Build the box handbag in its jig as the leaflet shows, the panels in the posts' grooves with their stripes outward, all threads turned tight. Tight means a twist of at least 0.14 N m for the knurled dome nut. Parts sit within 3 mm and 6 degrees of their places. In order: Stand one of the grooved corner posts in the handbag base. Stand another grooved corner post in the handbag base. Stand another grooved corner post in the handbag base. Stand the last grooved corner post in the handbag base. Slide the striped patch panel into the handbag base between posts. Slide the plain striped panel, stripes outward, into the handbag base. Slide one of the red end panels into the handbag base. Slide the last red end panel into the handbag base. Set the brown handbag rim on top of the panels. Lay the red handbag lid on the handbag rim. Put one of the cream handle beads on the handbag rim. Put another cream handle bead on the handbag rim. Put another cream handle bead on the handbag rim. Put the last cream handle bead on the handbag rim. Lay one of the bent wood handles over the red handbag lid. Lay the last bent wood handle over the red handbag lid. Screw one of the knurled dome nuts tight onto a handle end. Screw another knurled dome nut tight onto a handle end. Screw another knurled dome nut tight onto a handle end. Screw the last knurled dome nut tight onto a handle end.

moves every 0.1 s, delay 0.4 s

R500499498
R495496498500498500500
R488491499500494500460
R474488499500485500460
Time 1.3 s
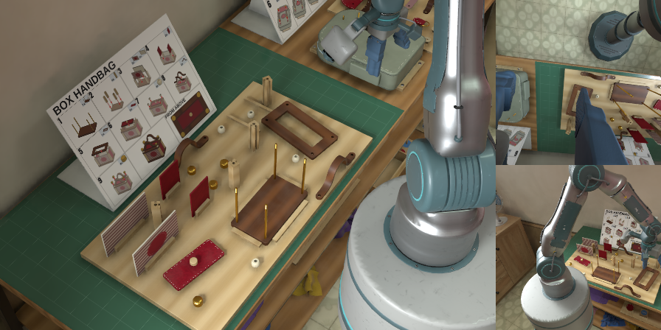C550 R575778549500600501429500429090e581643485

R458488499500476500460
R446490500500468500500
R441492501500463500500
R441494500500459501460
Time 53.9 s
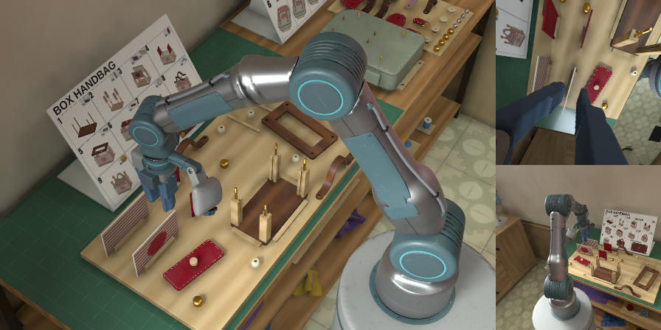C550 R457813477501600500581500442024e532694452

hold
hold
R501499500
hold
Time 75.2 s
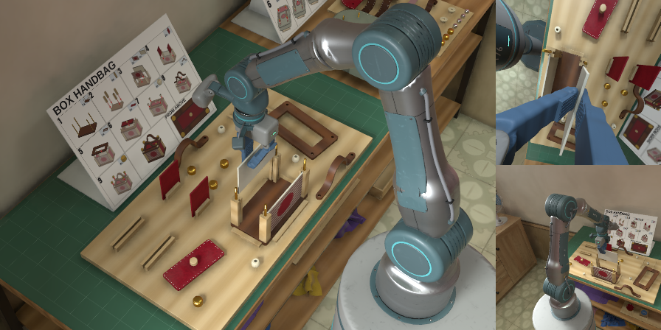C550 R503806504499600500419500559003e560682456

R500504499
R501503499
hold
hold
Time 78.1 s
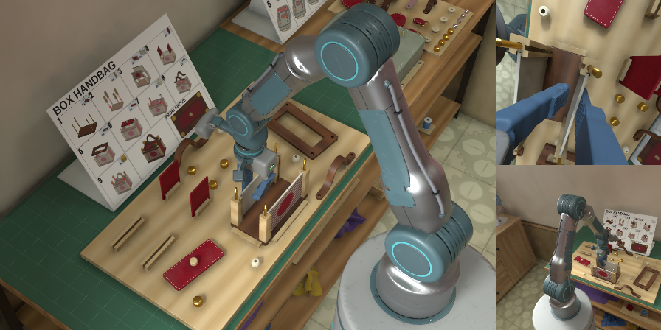C550 R503831504499600501419499559024e547690467

R499494500
R499489500
R499483500
R500479500
R497470500
R494463500
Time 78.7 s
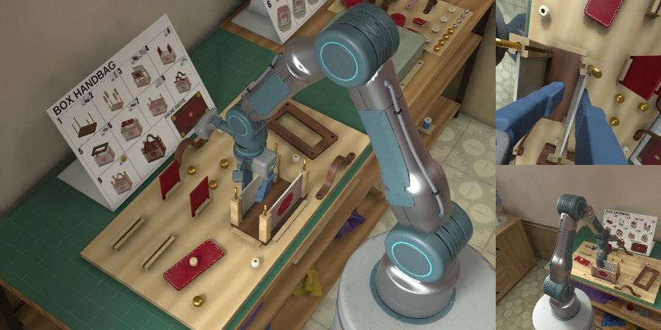C550 R503830504499600502419498559024e548689466

R487463500
R480469500
R469479501
R462487502
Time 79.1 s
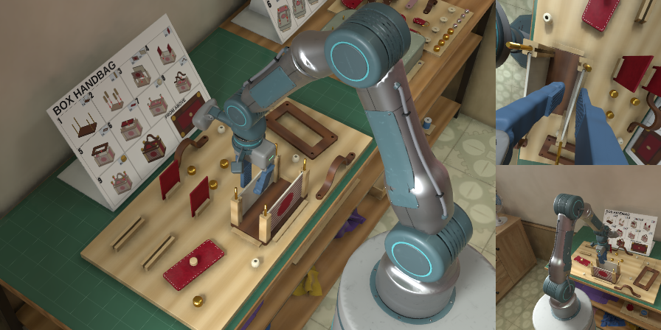C550 R502821504499600502419498559024e553686461

R457499502499499500500
R456508501
R463518500
R472522500
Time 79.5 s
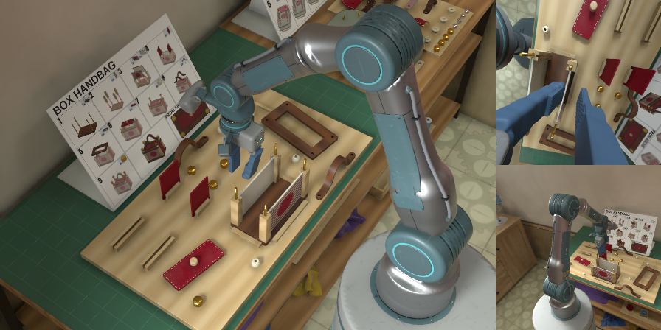C550 R492809505499600502419499559024e551686460

R485521500
R494516500
R500509500
R501504500
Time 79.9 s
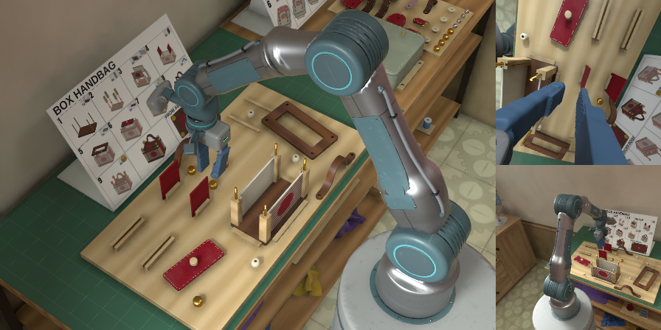C550 R476814506500600501419500558024e539693464

R501501500
hold
hold
hold
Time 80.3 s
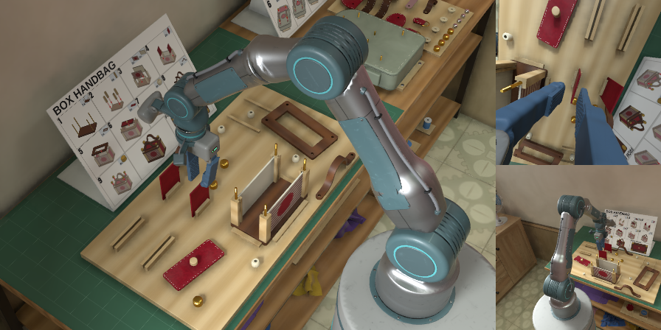C550 R473820506500600501419499558024e536696466

hold
R501506500
R502514500
R502521500
R502523500499501500500
R501520500
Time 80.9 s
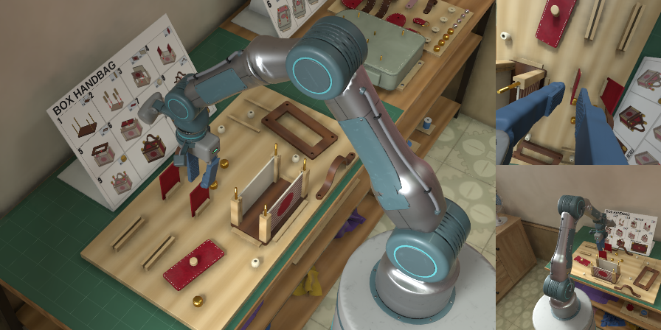C550 R473821506499600501419499558024e535696466

R502516500
R502510499
R503506498
R502502499
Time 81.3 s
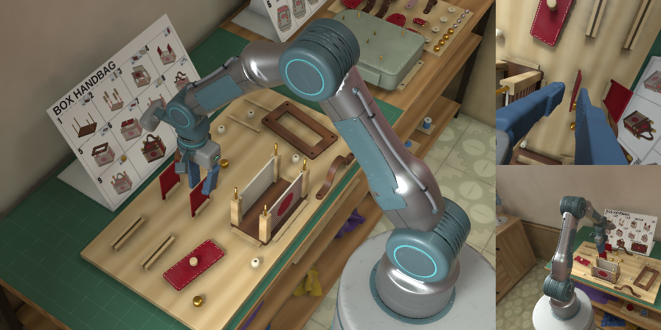C550 R473829506500600500419500559024e531700469

R502500499
hold
R501499500500500500476
hold
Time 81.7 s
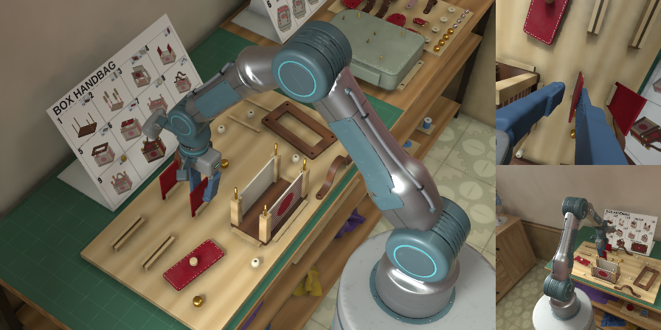C550 R473834506500600500419500559024e530701470

hold
hold
hold
hold
